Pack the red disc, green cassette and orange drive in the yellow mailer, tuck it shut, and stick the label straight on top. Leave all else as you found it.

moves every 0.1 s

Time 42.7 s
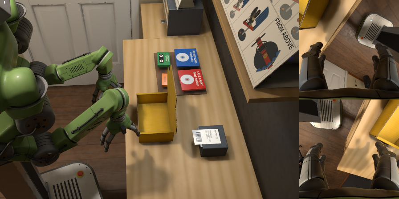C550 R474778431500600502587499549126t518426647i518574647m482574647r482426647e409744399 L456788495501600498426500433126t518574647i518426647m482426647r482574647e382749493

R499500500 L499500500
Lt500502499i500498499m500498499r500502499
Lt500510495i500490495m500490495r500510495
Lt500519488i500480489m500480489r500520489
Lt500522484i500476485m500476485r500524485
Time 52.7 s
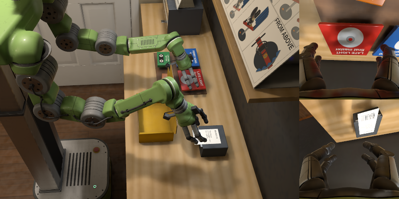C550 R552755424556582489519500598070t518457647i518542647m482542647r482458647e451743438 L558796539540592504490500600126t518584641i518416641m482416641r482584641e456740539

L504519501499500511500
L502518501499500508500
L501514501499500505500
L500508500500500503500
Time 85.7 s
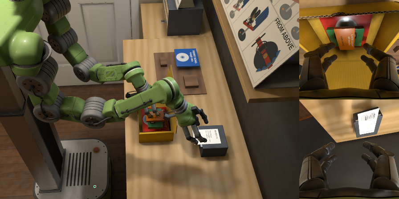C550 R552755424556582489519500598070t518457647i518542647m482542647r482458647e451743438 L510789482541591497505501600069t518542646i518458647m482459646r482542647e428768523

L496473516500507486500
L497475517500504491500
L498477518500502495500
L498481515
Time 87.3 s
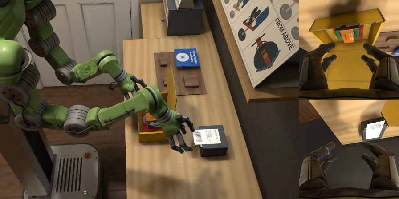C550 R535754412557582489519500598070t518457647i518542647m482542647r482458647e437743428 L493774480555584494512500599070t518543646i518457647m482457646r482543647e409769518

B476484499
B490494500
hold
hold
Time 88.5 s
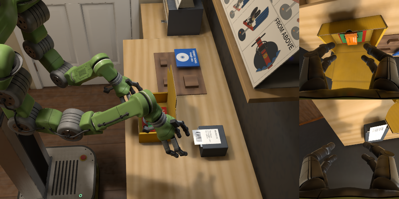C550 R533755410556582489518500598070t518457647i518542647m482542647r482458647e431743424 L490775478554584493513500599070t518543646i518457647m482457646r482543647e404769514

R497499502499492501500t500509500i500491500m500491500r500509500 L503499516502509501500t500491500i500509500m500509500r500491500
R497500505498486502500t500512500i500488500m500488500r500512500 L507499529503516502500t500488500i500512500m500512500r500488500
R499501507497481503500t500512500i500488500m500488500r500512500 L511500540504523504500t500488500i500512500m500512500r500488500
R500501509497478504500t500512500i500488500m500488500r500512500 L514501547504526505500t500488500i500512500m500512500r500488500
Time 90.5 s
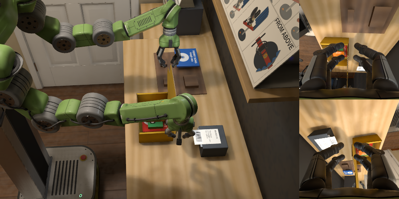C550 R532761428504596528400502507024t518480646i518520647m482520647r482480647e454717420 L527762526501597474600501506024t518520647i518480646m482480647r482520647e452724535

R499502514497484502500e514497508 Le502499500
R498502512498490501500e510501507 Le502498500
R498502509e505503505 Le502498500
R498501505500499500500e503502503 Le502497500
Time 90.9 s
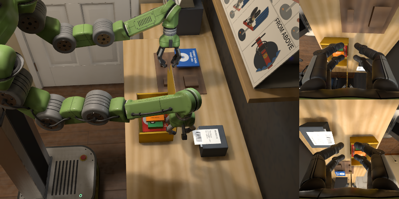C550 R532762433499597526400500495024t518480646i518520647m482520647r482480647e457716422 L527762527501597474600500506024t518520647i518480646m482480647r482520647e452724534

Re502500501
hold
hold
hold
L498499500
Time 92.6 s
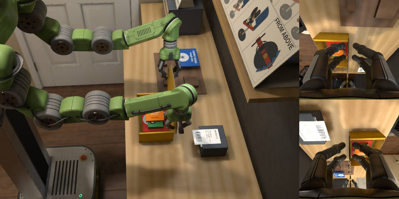C550 R531771445499597526400500494013t518486647i518514647m482514647r482486647e456724428 L527771515501597474600500506014t518515647i518485647m482486647r482514647e452730529

Rt500505500i500494500m500494500r500506500 Lt500495500i500506500m500506500r500494500
Rt500505500i500494500m500494500r500506500 Lt500495500i500506500m500506500r500494500
Rt500505500i500494500m500494500r500506500 Lt500495500i500505500m500506500r500494500
Rt500505500i500494499m500494499r500506499 Lt500495500i500506500m500506500r500494500
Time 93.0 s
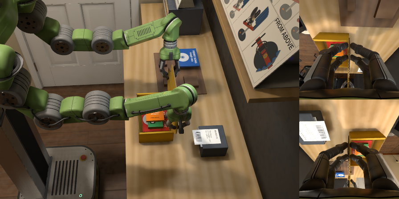C550 R531771445499597526400500494001t518491647i518508648m482508648r482492648e456724428 L527771515501597474600500506002t518509647i518491647m482491648r482508647e452730529

Rt500503500i500498499m500498499r500502499 Lt500495500i500505499m500502499r500498499
R499500500t500504498i500492496m500492496r500508496 Lt500497499i500505498m500507497r500494497
Rt500508495i500486493m500486493r500514493 Lt500494496i500511494m500513493r500487493
Rt500511494i500481491m500481491r500518491 Lt500490494i500517491m500519491r500482491
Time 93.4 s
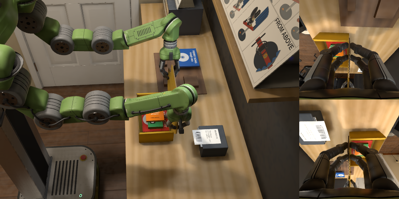C550 R531771445498597526400500494000t518493646i518507647m482507647r482493647e456724428 L527771515501597474600501506000t518507646i518493647m482493647r482507647e452730529

Ri500482491m500482491 Lm500518491
Ri500483492 Lt500490495
hold
Rm500483492
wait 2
L498499500
L497498499
R498498499
hold
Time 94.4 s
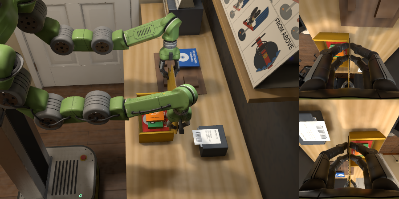C550 R531771445498597526400500494000t518493646i518506647m482507647r482493647e456724428 L527771515501597474600500506000t518507646i518493646m482493647r482507647e451730529

hold
hold
R497499500500506500500 L496499500500495500500
R495499500500512500500 L494499499500489500500
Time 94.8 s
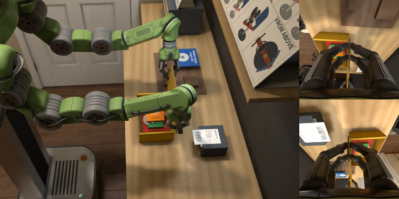C550 R531771445500597526400500500000t518493646i518506647m482507647r482493647e455724428 L527771515502597474599501511000t518507646i518493646m482493647r482507647e451731529

R492499501500518500500 L492499498500482500500
R491499501500523500500 L491498498500477500500
R490499502500525500500 L491499497500475500500
R490499503500526500500 L492499496500475500500
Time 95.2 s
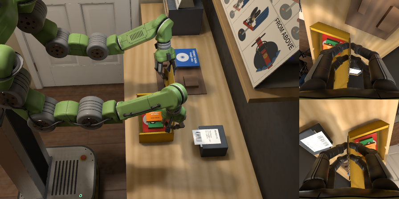C550 R528770445509597524406501533000t518492646i518506646m482507647r482493646e449732429 L524771514511597477590500543000t518508646i518494646m482493647r482506647e445738528

R491500504500525500500 L492499496500474500500
R492500505500525501500i500485492 L492499495500474500500i500514493
R492500506500525501500 L493499495500475500500
R492499506500526500500 L494499494500475500500
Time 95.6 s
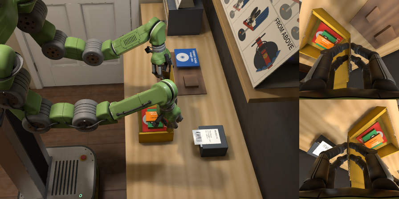C550 R525771447517597519425500566000t518492646i518506646m482507647r482493647e443738431 L521771512520597483568500574000t518508646i518494646m482493647r482506647e440744525

R492500507501526499500 L493499493500474500500
R493500507501525499500 L493499493499474499500
R492500507501525498500 L493500492499475498500
R492500508501525497500 L494500492499475498500
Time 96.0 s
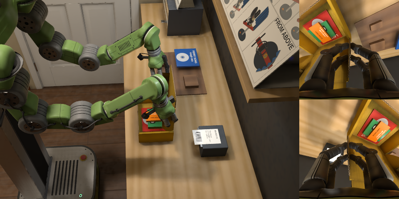C550 R523771449526596512455501589000t518492646i518506646m482507647r482493647e438744433 L519771509527596491535499594000t518508646i518494646m482493647r482506647e436749522

R492501508501525497500 L494500492499475497500
R492501509502525496500 L493501492499475495500
R491503508503524493500 L491502492499476493500
R489504507503521490500 L490504492498478490500
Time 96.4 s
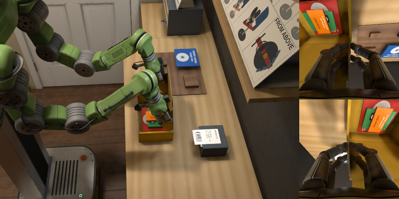C550 R520772452537593503490500599000t518492646i518506646m482507647r482493647e432751437 L517772506536593500499500600000t518508646i518494646m482493647r482506647e431755518

R486507505503516486500i500486493 L487506493499483485500
R483510504504511482500 L483509495500489481500
R481514501503504478500 L481513497501496478500
R481517499501499476500 L481516499502501476500
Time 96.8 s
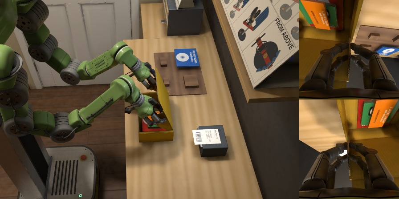C550 R514775453561579501502497600000t518492646i518506646m482507647r482493647e415764435 L510776505561579506486503599000t518508646i518494646m482493647r482506647e414768518

R483519498500497475500 L482518500503503476500
R485520498500497476500 L484518500503503476500
R488518499500497480500 L488516500503503479500
R491515500500498484500 L492512500502502484500
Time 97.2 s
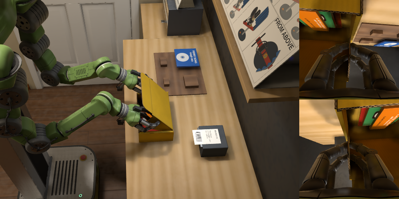C550 R508781452583556503498498600000t518492646i518506646m482507647r482493647e390774429 L505782505583556506491502600000t518508646i518494646m482493647r482506647e389777524

R495509500500499491500 L496507499501501491500
L498502499
hold
hold
R499499500500500500500
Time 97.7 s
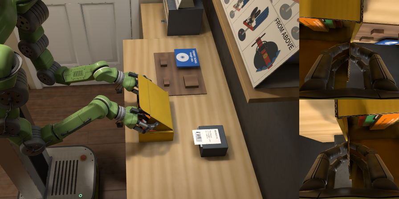C550 R508782452586552504497497600000t518492646i518506646m482507647r482493647e385775427 L505783505585552506492503600000t518508646i518494646m482493647r482507647e383778526

Lt500488495i500513494m500517492
hold
hold
R499499500
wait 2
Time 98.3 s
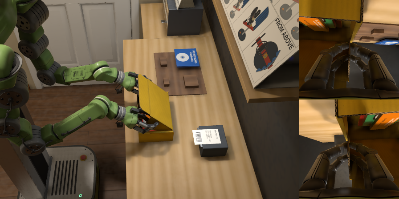C550 R508782452585552504497497600000t518492646i518506646m482507647r482493647e385775427 L505783505585552506492503600000t518507646i518493646m482493647r482507647e383778526

hold
Rt500508496i500490496m500487494r500512495
Rt500502499i500497499m500496499r500504499
Rt500499500i500501500m500501500r500499500
Rt500499500i500501500m500501500
Rt500499499i500502499m500502499r500499499
Rt500498499i500503499m500502499r500498499
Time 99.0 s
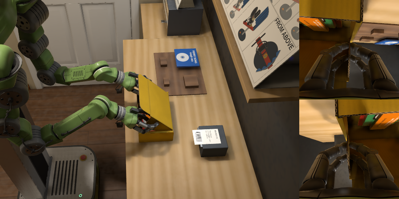C550 R508782452585552504497497600002t518489646i518507646m482509647r482491647e385775427 L505783505585552506492503600000t518507646i518493646m482493647r482507647e384778526

Rt500494500i500508500m500507500r500493500
Rt500489500i500512501m500511500r500489500
Rr500491500
Rt500497500
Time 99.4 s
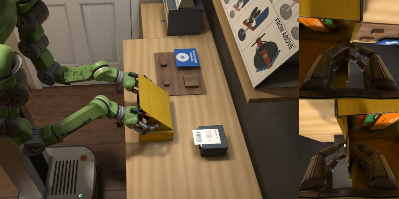C550 R508782452585552504497497600023t518479646i518518647m482518647r482482647e385775427 L505783505585552506492503600000t518507646i518493646m482493647r482507647e384778526

hold
hold
hold
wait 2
R497500500
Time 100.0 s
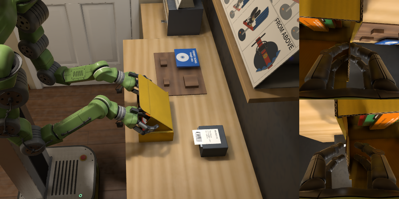C550 R508782452585552504497497600024t518480646i518520647m482520647r482480647e385775427 L505783505585552506492502600000t518507646i518493646m482493647r482507647e384778526

R493499499
R483492499
R474485499t500496501i500504500m500503500r500496500
R470481499t500491501i500509500m500509500r500491500
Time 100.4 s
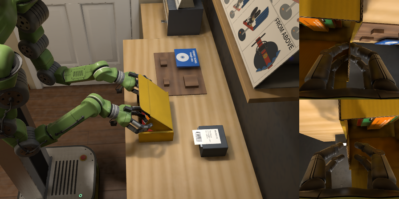C550 R500778452586552504497497600028t518478647i518522647m482522647r482478647e380774425 L505783505585552506492502600000t518507646i518493646m482493647r482507647e384778526

R470481499499500501500t500488500i500512500m500512500r500488500
R471479500499499502500
R473478502500499502500
R476475504500500502500
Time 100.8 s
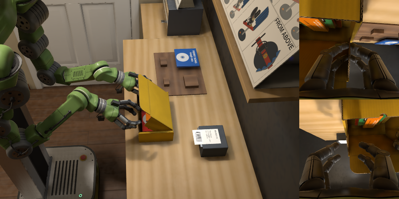C550 R489770452584553504497498600049t518467647i518532647m482532647r482468647e373772422 L505783505585552506492502600000t518507646i518493646m482493647r482507647e384778526

R480473506499500502500
R485470508499499503500
R490469510500499503500
R497468512500500503500
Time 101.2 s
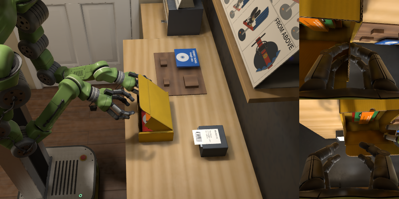C550 R482757456582557504496498600050t518467647i518533647m482533647r482467647e378769422 L505783505585552506492502600000t518507646i518493646m482493647r482507647e384778526

R503469513499500503500
R509471514
R514474515500499502500
R519478516500499503500
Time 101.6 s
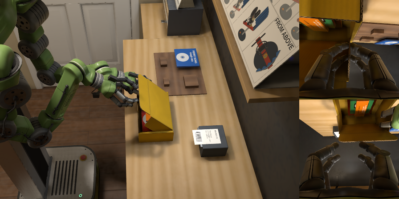C550 R487745462580560504495499600050t518467647i518533647m482533647r482467647e392765430 L505783505585552506492502600000t518507646i518493646m482493647r482507647e384778526

R523484517499500503500 Lt500492496i500510495m500512494r500488494
R524495518499500502500 Lt500498499i500503499m500504499r500496499
R522505517500499502500 Lt500501500i500499500m500499500r500501500
R517514515500499502500 Lt500501500i500499500m500499500r500501500
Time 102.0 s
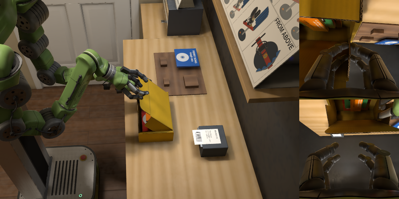C550 R497744470577563504495500600050t518467647i518533647m482533647r482467647e404761438 L505783505585552506492502600001t518509647i518492647m482491648r482508647e384778526

R512519511 Lt500501500i500498500m500498500r500502500
R506518507500499501500 Lt500502500i500497500r500502500
R502512503 Lt500506499i500494500m500493499r500507499
R499506501 Lt500512499i500489500m500490499r500511499
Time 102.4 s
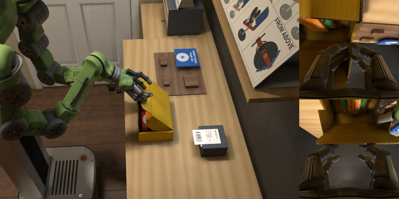C550 R500751472576564504494500600049t518467647i518533647m482533647r482467647e405763439 L505783505585552506492503600010t518514646i518488646m482487647r482512647e383778526

Lt500511499
Lt500504500
Ri500501499
Lt500498501
hold
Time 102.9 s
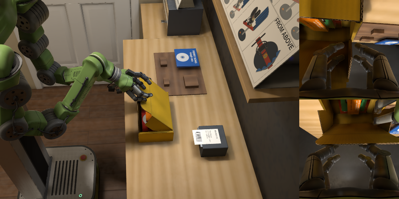C550 R500751472576564504494500600049t518467647i518532646m482533647r482467647e405763439 L505783505585552506492503600025t518520646i518480647m482480647r482520646e384778526

hold
L500500500
hold
Ri500502501
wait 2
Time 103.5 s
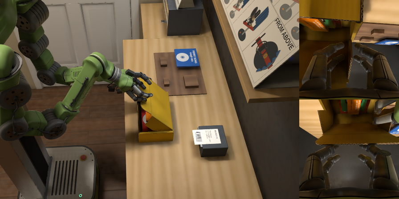C550 R500751472576564504494500600050t518467647i518534647m482533647r482467647e405763439 L505783505585552506492503600024t518520647i518480647m482480647r482520646e384778526

L494496500
L487492499
L478487498
L469481497m500499500
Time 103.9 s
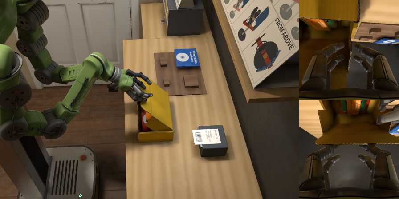C550 R500751472576564504494500600051t518467647i518534647m482533647r482467647e405763439 L498779504586552506492503600024t518520647i518480647m482480647r482520646e380778528

Ri500500501 L467479504500501502500t500506500i500494500m500494500r500506500
Ri500499500 L473480515500501504500t500512500i500488500m500488500r500512500
R499500500 L483484528501501508500t500516500i500484500m500484500r500516500
R498501500 L494487539501501511500t500517500i500482500m500482500r500518500
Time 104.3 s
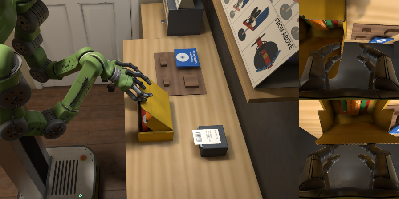C550 R500751472576564504494500600050t518467647i518533647m482533647r482467647e405763439 L488772513581558505493501600052t518534647i518467647m482467647r482533646e375777529

R493506500 L510491538500501514500
R485513500 L527494529500501516500r500507500
R480519501 L540496516500501517500
R479524501i500501500 L546498504499500518500
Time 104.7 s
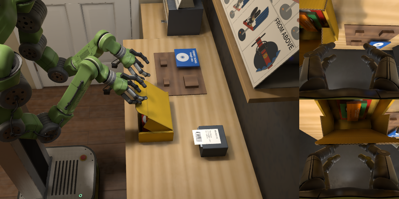C550 R494758473577564504494500600049t518467647i518532647m482533647r482467647e399766436 L501770523565576503495500600070t518543647i518457647m482457647r482542647e397773526

R479527502 L547501492499499517500
R479528502i500502500 L545504480499499516500
R481529502 L541506471499500515500
R483529503i500503500 L537507465499500513500
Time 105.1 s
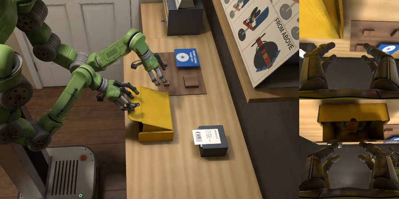C550 R486770474577564504494500600049t518467647i518532647m482533647r482467647e389770429 L520773514545589502494500600070t518543647i518457647m482457647r482543647e425761522

R486530504 L531509461500500511500
R488531504 L525511457500500510500
R491526504 L519513455499500508500
R494517503i500502500 L514514457499500507500
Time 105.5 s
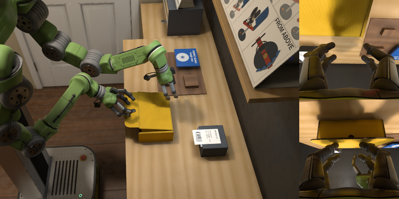C550 R482782475577564504495500600050t518467647i518533646m482533647r482467647e384772424 L530779495531595502494500600070t518543647i518457647m482457647r482543647e440750513

R496509502 L508517461499500507500
R498503501 L502520465499500505500
L499521473499501503500
L498520483499501502500
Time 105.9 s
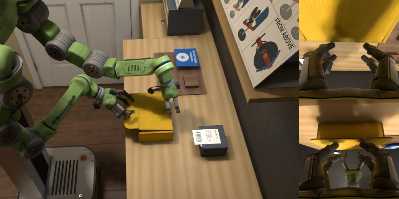C550 R481783476577564504494500600051t518467647i518534646m482533647r482467647e383772423 L531787482523597502494500600070t518543647i518457647m482457647r482543647e446744505

L498516491
L498512496
L498508499
hold
